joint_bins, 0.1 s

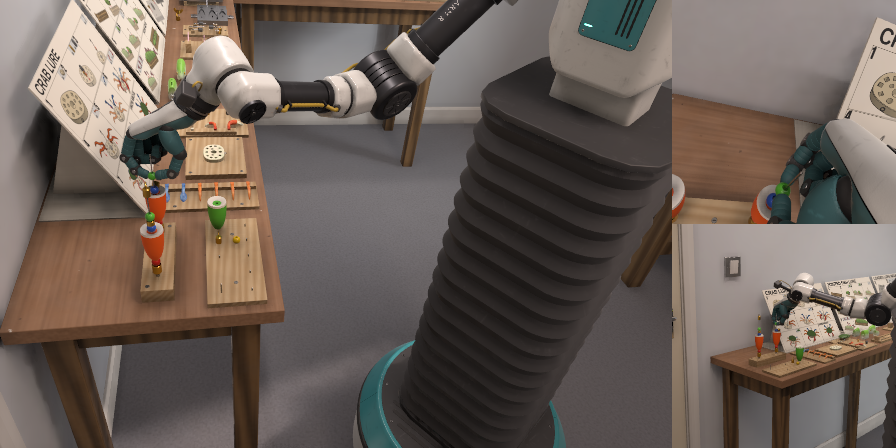R joints 25 24 79 1 -71 56, 567 -457 144, 21 15 -97, 57 -82 -1, 2, tips 18 33 106, 18 57 108, 7 43 68, -10 41 61, -21 40 55. Torso joints 449. Base. Camera 949 247 691, -61 -49 -62, -69 72 10

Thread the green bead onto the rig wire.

128 128 128 128 128 128 2 128 128 128 128 128 128 128 128 128 128 128 128 128 128 128 128 128 128 128
